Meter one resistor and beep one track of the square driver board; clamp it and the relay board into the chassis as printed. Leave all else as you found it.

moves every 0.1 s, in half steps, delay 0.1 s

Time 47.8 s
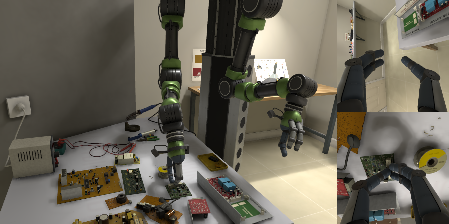C519 R510634448500600500472500596000t500487642i512501644m488501644e506564550 L602598441471558424492577563038t500528645i512473646m488473646e577570545

Ri500495498m500495498
Rt500507497i500495497m500495497
Rt500508497i500494497m500494497
R501502504t500509496
R501498504i500493496m500493496
R501488504
R501474504
R498458507498500499500
R496448516492498500500
R489448532484496502500
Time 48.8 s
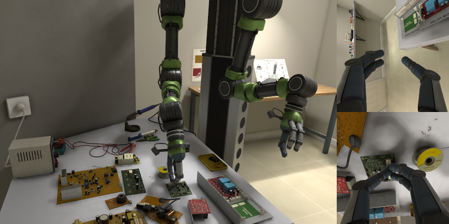C519 R510631448500600500472500596000t500487642i512501644m488501644e506564551 L602598441471559424492577563038t500528645i512473646m488473646e577570545

R483456556474490503500
R476464574464488503500
R473470587458484505500
R470472592454484505500
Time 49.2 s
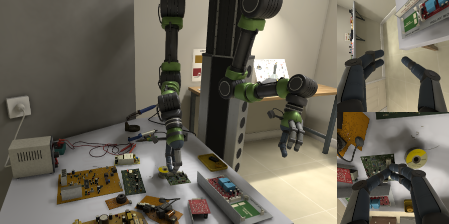C519 R508624454499599489468511594000t500487642i512501644m488501643e505569564 L602598441471559424492577563038t500528645i512473646m488473646e577570545

R470474594454482505500
R466478601460482506500
R462484611471480509500
R459490622483480513500
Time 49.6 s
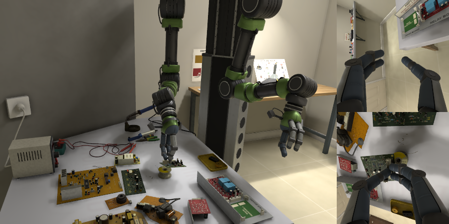C519 R503620468499594465459531586000t500487642i512501644m488501643e505574589 L602598441471558424492577563038t500528645i512473646m488473646e577570545

R457496631492478517500
R457500633498478517500
R457502633504478516500
R459506624512478514500
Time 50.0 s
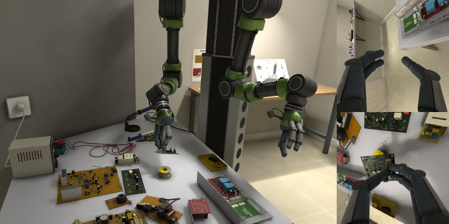C519 R496619487496591458448534578000t500487642i512501644m488501643e509572608 L602598441471558424492577563038t500528645i512473646m488473646e577570545

R463512613523480509500
R465520600534480504500
R467524589541482500500
R468528585547482496500
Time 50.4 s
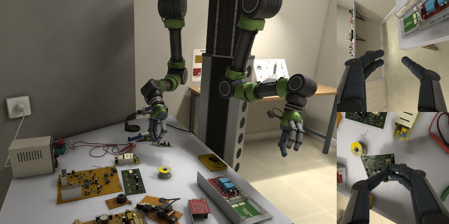C519 R490620506495594465437524574000t500487642i512501643m488501643e516570617 L602598442471558424492577563038t500528645i512473646m488473646e577570545

R467528583548484496500
R472526575545486497500
R476522562537488499500
R482516544527492499500
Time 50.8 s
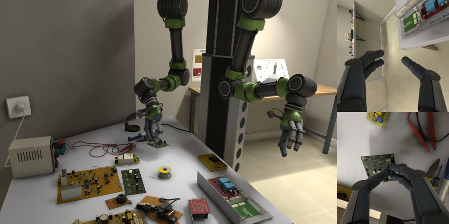C519 R486625519499599488431508572000t500487642i512501643m488501643e517571613 L602598441471558424492577563038t500528645i512473646m488473646e577570545

hold
hold
R499500504504500499500
hold
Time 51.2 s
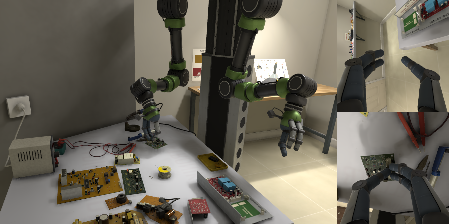C519 R484627524500600499428501569000t500487642i512501643m488501643e517571610 L602598441471558424492577563038t500528645i512473646m488473646e577570545

hold
hold
R498510500498500499500
R496522501497500497500
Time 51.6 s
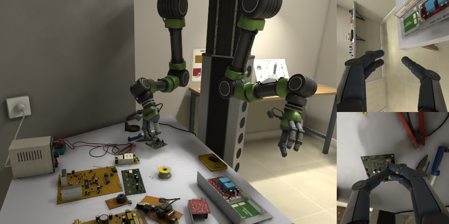C519 R484627525500600500428500570000t500487642i512501643m488501643e516572610 L602598441471558424492577563038t500528645i512473646m488473646e577570545

R496534501495500495500
R496536501494500493500
R499530502
R499520502
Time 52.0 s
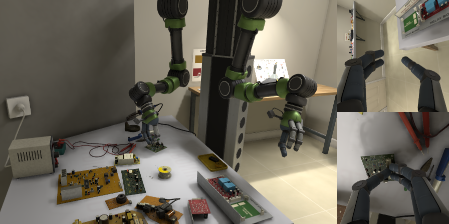C519 R483632524503600498428504570000t500487642i512501643m488501643e517572610 L602598441471558424492577563038t500528645i512473646m488473646e577570545

R500512502
hold
hold
hold
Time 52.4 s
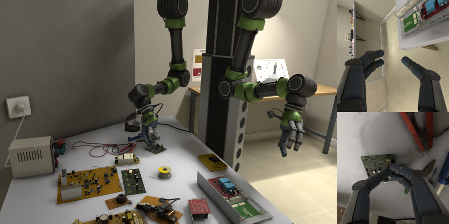C519 R483634525504600497428505569000t500487642i512501643m488501643e517572609 L602598441471558424492577563038t500528645i512473646m488473646e577570545

Ri500495497m500495497
Rt500503499i500504500m500504500
Rt500497503i500513503m500513503
Rt500494503i500516503m500516503
Rt500492504i500515503m500514503
Rt500491503i500508501
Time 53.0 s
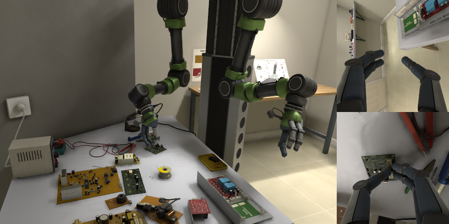C519 R483634525504600497428505569005t500488643i512510645m488510645e517572609 L602598441471558424492577563038t500528645i512473646m488473646e577570545

Rt500491503
Rt500491503m500501500
hold
Rt500501500
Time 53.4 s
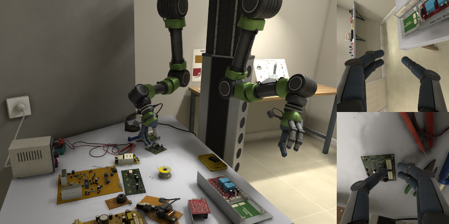C519 R483634525504600497428505570022t500479646i512518646m488518647e517572609 L602598441471558424492577563038t500528645i512473646m488473646e577570545

Rt500503499
R500498500
R500490500t500503499
R500480500
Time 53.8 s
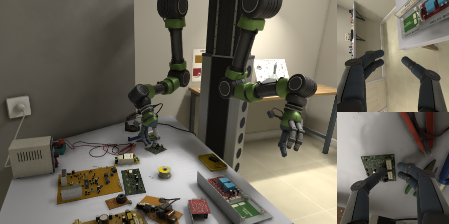C519 R483634525504600497428505569021t500480646i512518646m488518646e517572609 L602598441471558424492577563038t500528645i512473646m488473646e577570545

R498458500
R496430501499500502500
R477418500494498508500
R447424495484496517500
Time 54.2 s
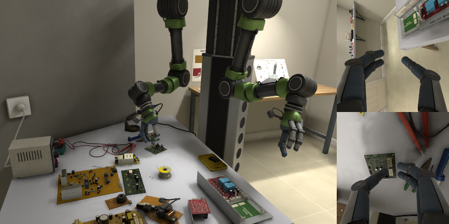C519 R483629524504600497428505569019t500481646i512518646m488518646e517572609 L602598441471558424492577563038t500528645i512473646m488473646e577570545

R411444492474492527500
R384466488466490536500
R365480487465488540500
R358488484465486540500
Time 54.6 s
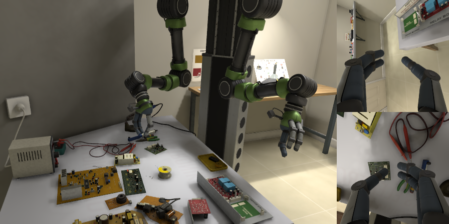C519 R472619523493599485426504567019t500481646i512518646m488518646e519572608 L602598441471558424492577563038t500528645i512473646m488473646e577570545

R353490484474486536500
R351490482485486529500
R351490480497488521500
R351490480506488517500
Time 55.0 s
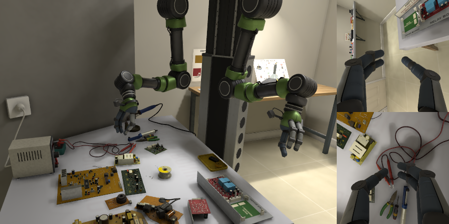C519 R449617520476592469420500560019t500481646i512518646m488518646e516573601 L602598441471558424492577563038t500528645i512473646m488473646e577570545

R351490480510488514500
R351488480512488514500
R351488480514490513500
R351488480515490511500
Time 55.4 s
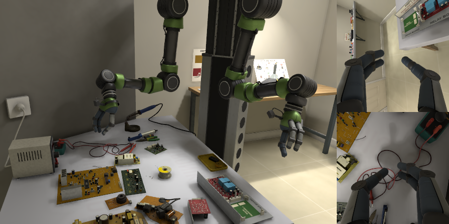C519 R425616517471591470417491555019t500481646i512518646m488518646e499573589 L602598441471558424492577563038t500528645i512473646m488473646e577570545

R351488480518490506500
R350486478519490501500
R352488478520490499500
R356490479520490499500
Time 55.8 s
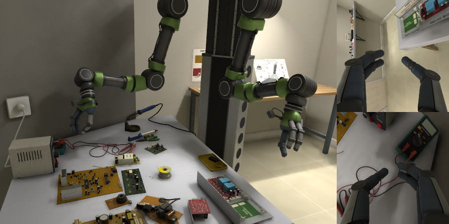C519 R402615513469592476414483549019t500481646i512518646m488518646e479569578 L602598441471558424492577563038t500528645i512473646m488473646e577570545

R376500482518492499500
R403516483512494499500
R437530487508496500500
R463534493
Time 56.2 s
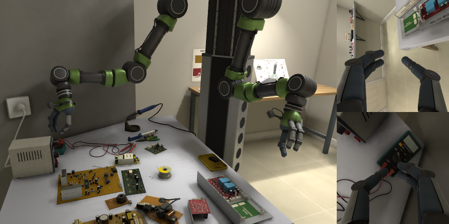C519 R381615510471594484412480543019t500481646i512518646m488518646e458557567 L602598441471558424492577563038t500528645i512473646m488473646e577570545

R484528496
hold
hold
hold
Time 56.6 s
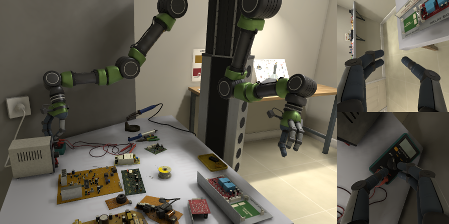C519 R376620509471595486412479542019t500481646i512518646m488518646e453552565 L602598441471558424492577563038t500528645i512473646m488473646e577570545

hold
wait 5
R498504499500498500500
R491512496502496500500
R486520493
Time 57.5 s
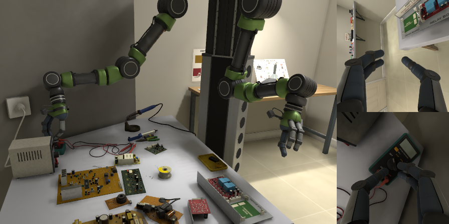C519 R376620509471595486411479541019t500481646i512518646m488518646e453552565 L602598441471558424492577563038t500528645i512473646m488473646e577570545

R482526492503494497500
R484526494
R488522495
R495516497
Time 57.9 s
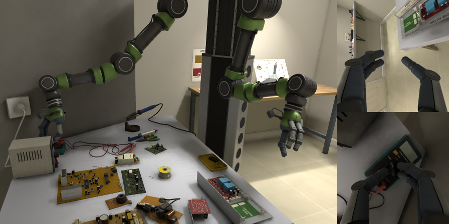C519 R373625508472595486410479539019t500481646i512518646m488518646e447547562 L602598441471558424492577563038t500528645i512473646m488473646e577570545

R498510499
hold
hold
hold
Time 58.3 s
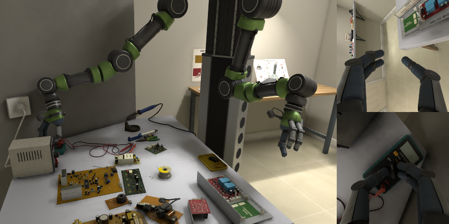C519 R373626507473595486410480538019t500481646i512518646m488518646e445544560 L602598442471558424492577563038t500528645i512473646m488473646e577570545

hold
R500500500500500502500i500497500m500496500
R500498502i500496500
Rm500496500
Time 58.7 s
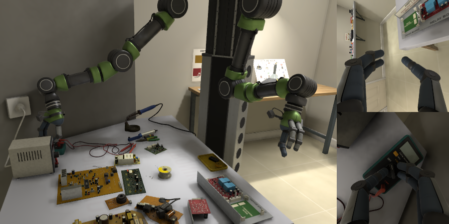C519 R372626507473595486410480538018t500481646i512517646m488516647e445543560 L602598441471558424492577563038t500528645i512473646m488473646e577570545

R500500502t500505498i500499499m500498499
R500502502t500511496i500495498m500494498
R500504502t500518492i500490495m500490495
Rt500518492i500489496m500489495
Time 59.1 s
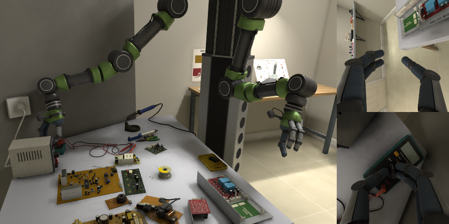C519 R373626507472595487410479538012t500483645i512513645m488513646e445544560 L602598441471558424492577563038t500528645i512473646m488473646e577570545

R500502502i500493497
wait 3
Rt500521490i500492497m500485494
Rt500522489i500491496m500485493
Rm500484493
hold
hold
R500502502498506500500
R500502502496514499500
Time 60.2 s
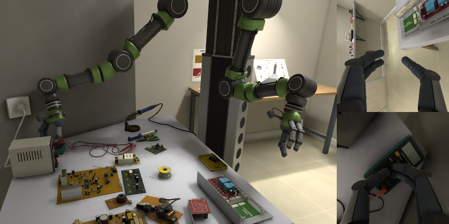C519 R373627507472595486410479538009t500484644i512509643m488513645e445544560 L602598441471558424492577563038t500528645i512473646m488473646e577570545

R500502502493528496500
R500502502488540495500
R500502502486550493500
R500502502484554494500
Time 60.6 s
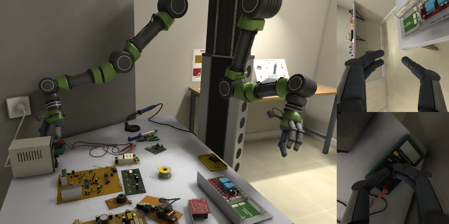C519 R372627507472595486414482548009t500485644i512509643m488513645e446546562 L602598441471558424492577563038t500528645i512473646m488473646e577570545

R500502502483556492500
R502502501483558492500
R502504501483558492500
R502504501483558492500
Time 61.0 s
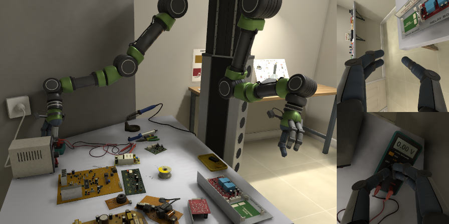C519 R372626507472595487431490572008t500485644i512509643m488512644e451551565 L602598441471558424492577563038t500528645i512473646m488473646e577570545

R505504503483558492500t500512494i500490496m500486494
R505504503482556492500t500511495m500486494
R504504501481556490500
R504506501481556490500
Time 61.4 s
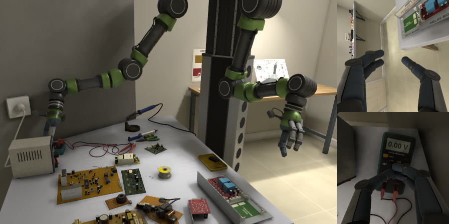C519 R372626507471595487456499590000t500495639i512507643m488510644e456555568 L602598441471558424492577563038t500528645i512473646m488473646e577570545

R506506500483558490500
R506506500483558492500
R506506499483556492500
R506506499483554492500
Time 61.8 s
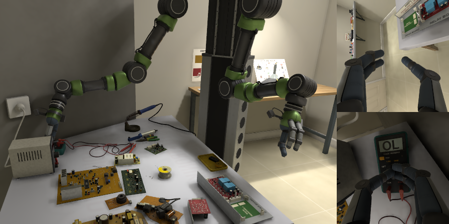C519 R372626508472595487485509598000t500495640i512507643m488509644e461559570 L602598442471558424492577563038t500528645i512473646m488473646e577570545

R506506499486544493500
R505506497488534495500
R505506497493520496500
hold
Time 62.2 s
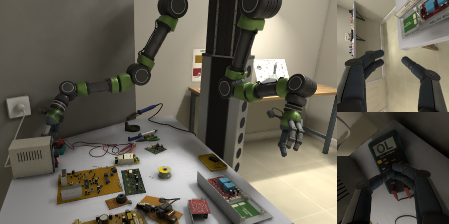C519 R372626508471595487511517598000t500495640i512507643m488509644e465562572 L602597442471558424492577563038t500528645i512473646m488473646e577570545

hold
R505506497500502498500
hold
hold
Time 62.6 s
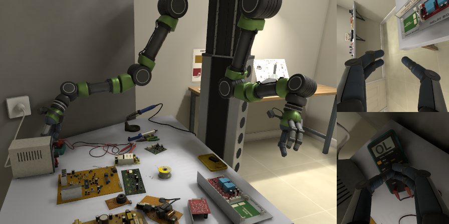C519 R372626508471595486515518597000t500495640i512507642m488509644e466562572 L602597442471558424492577563038t500528645i512473646m488473646e577570545

hold
R502498500500500500500
hold
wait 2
R502498501
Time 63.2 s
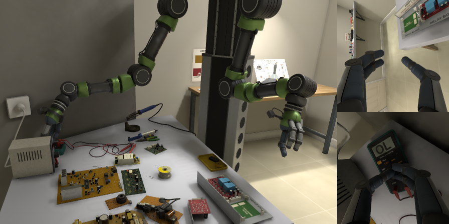C519 R372626508471595487515518597000t500495640i512507643m488508644e466562572 L602598441471558424492577563038t500528645i512473646m488473646e577570545

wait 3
Rm500488495 L500498500
Rt500509495i500493497m500491496 L494488493499496504500
Rt500499501i500502501m500499500 L483472482500488506500
Rt500489504i500510503m500508502 L466448465499478513500
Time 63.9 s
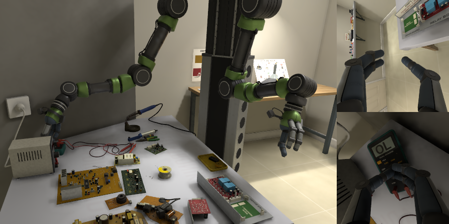C519 R372626508471595487515518597000t500495640i512506643m488508644e466563572 L602597441471558424492577563038t500528645i512473646m488473646e577570545

Rt500485505i500513504m500511503 L449426453501468518500
R503502497t500484505m500512503 L430410452503462526500
R503506497500500498500m500511503 L417404457506460532500
R506506499t500497501m500512503 L406408470509462535500
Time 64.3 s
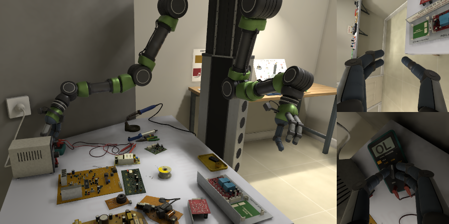C519 R372626508471595487515518597016t500482645i512517646m488513645e466562572 L595588435478557421477576561038t500528645i512473646m488473646e582571544

R506502500t500501500m500512503 L399422482512462538500
R511492503m500512503 L395446494516464539500
R514478507m500512503 L394472504521464542500
R517456510m500511503 L394494514525464541500
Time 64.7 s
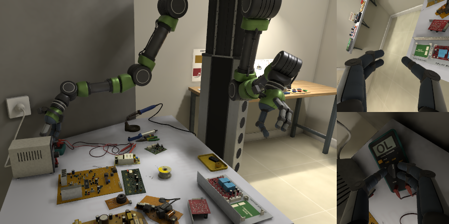C519 R372625507472595486515518597022t500479646i512519647m488517645e466562572 L580575431484557420451566557038t500528645i512473646m488473646e588572541

R521434509m500498500 L395506525527466543500
R530424513500498502500m500494499 L395514535531468540500
R538422513502494501500m500493499 L397516543535470541500
R551436516505486503500 L398518553538472538500
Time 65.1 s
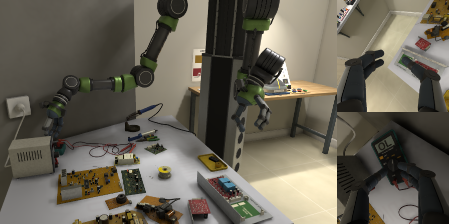C519 R375618509472595486515518597025t500480646i512519647m488524648e470565574 L563575433486565425428545553038t500528645i512473646m488473646e593572541

R562452515507478504500m500498499 L398520561540474537500
R574470514508468508500 L399528567542476535500
R580480515511462510500 L402536570544480534500
R584488514511460510500 L406550576543482532500
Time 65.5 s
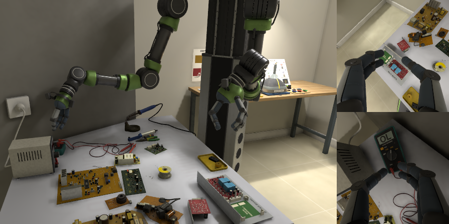C519 R384609511471595487505516599022t500480646i512519647m488519647e476568577 L547578442482576437414519548038t500528645i512473646m488473646e597572541

R586490515511460510500 L410562576545486530500
R586492515510460508500 L415570581546486526500
R586492515512458507500 L421572586547488523500
R584492516512458507500 L427572593547488521500
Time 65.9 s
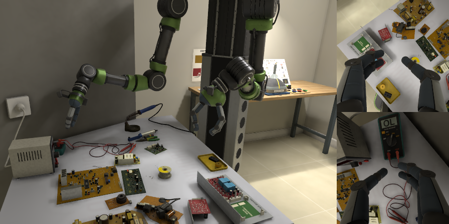C519 R397607513469594485483510598022t500480646i512519647m488519646e485571581 L532587454474585455409494541038t500528645i512473646m488473646e602571542

R584492514513458509500 L431572596549488521500
R582492514511462510500 L437570601550486518500
R576492514510464508500 L445568601549486514500
R561494511508472506500 L456556587540488512500
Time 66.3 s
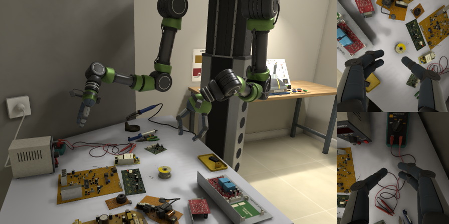C519 R409606515467593484462502592022t500480646i512519647m488519646e493572585 L520598469467591476408475530038t500528645i512473646m488473646e607570543

R543494508505480503500 L470542568531492509500
R524498506502488501500 L484524541
L491512521511498503500
hold
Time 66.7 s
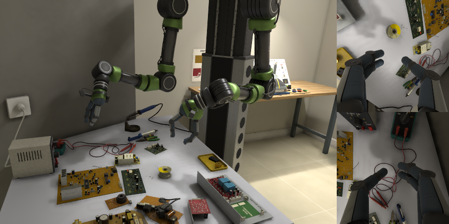C519 R417606517467593483450498587022t500480646i512519647m488519646e497573587 L514606481464593491408466520038t500528645i512473646m488473646e611569543

R502498501
L502498501500500500500
hold
hold
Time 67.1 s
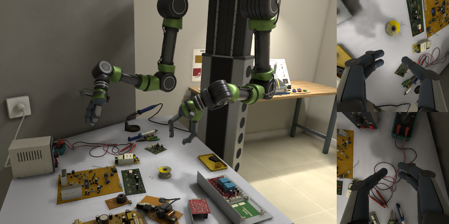C519 R418606517467593483449498586022t500480646i512519647m488519646e497573587 L514607482463593493408465518038t500528645i512473646m488473646e611569543

hold
Rt500492502i500508502m500508502
Rt500475505i500526505m500525505
Rt500457502i500541503m500539503
Rt500456498i500542499m500546498
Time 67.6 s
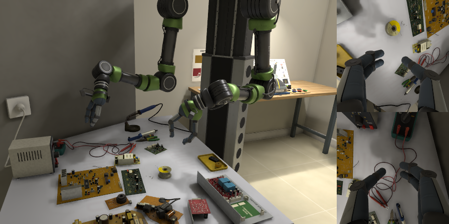C519 R418606517467593483449498586039t500471648i512527649m488527649e497573587 L514607482463593493408465519038t500528645i512473646m488473646e611569543

Rt500468495i500533495m500534495
Rt500483496
Rm500507498
hold
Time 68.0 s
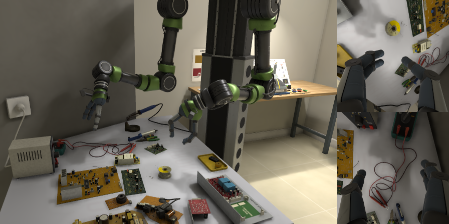C519 R418606517467593483449498586126t500427646i512571648m488572647e497573587 L514607482463593493408465519038t500528645i512473646m488473646e611569543

Lt500501501m500499501
Lt500507502i500493502m500493502
Lt500522505i500478504m500478504
Lt500534502i500463502m500468502
Lt500535499i500463498m500461498
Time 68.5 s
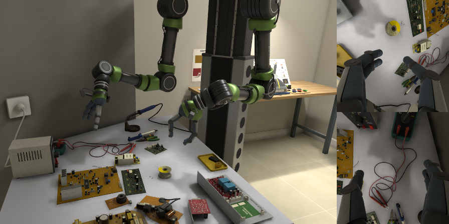C519 R418606517467593483449498586126t500425646i512574647m488574647e497573587 L514607482463593493408465519053t500536648i512466649m488465649e611569543

Lt500528496i500473496
hold
hold
hold
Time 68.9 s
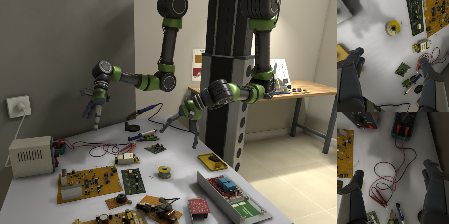C519 R418606517467593483449498586126t500425646i512574647m488574647e497573587 L514607482463593493408465519126t500573646i512428647m488428647e611569543

R502500501t500504500i500496500m500496500 Lt500496500i500504500m500504500
R504502501t500512500i500488500m500488500 L500500502t500488500i500512500m500512500
R506504500502498500500 L499500502t500488500
R510504499502496500500t500510499i500489499m500490499 Lt500489499i500511499m500510499
R515506500503494497500t500510499i500489499m500490499 L497502503t500489499i500511499m500510499
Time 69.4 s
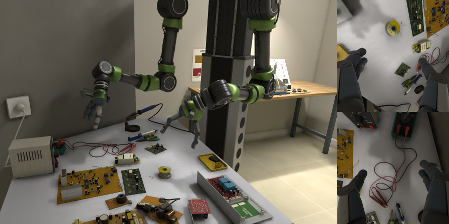C519 R418606517467593483449498586112t500434646i512563647m488564647e498573588 L514607482463593493408465519111t500565646i512437647m488437647e611569543

R517508502503494497500t500511500i500489500m500489500 L497502503t500489500i500511500m500511500
R521512501503492495500t500512500i500488500m500488500 L495502505t500488500i500512500m500512500
R523514502505490495500t500512499i500487496m500487498 L493502506t500487497i500513496m500513497
R529518501505488495500t500512495i500488493m500488494 L493502506502500500500t500488493i500512492m500512493
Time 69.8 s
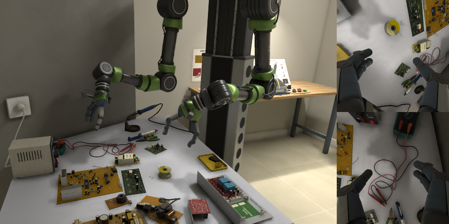C519 R420607517469594484446497584088t500447646i512551647m488552647e498573588 L513607482463593493408465519086t500552645i512450647m488449647e611569543

R532520502506488492500t500512489i500487486m500487488 L491504506t500487487i500514485m500513487
R533522502506488492500t500513485i500488487m500487486 L489504507t500487487i500512488m500512487
R533522500506488492500t500512489i500489492m500489490 L488504509t500488491i500511492m500511491
R533522500506486492500t500511494i500489497m500490495 L488504509502500500500t500489495i500510497m500510495
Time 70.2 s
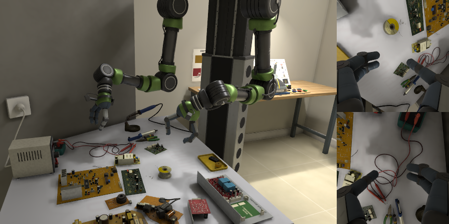C519 R425610517473595485441496581054t500463636i512533634m488534636e499573588 L512608483464593494408465518051t500536634i512468633m488466635e611569542

R533522500506486492500t500511498i500490499m500491498 L486506510t500491498i500510499m500509498
R533522502506486492500t500512499i500487499m500487499 L484506510t500487500i500512500m500512500
R535522501506486492500t500503499i500498499m500498499 L484508510502500500500t500497499i500501499m500502500
R533520502507486494500t500507496i500494498m500494498 L482508511t500493497i500504498m500505498
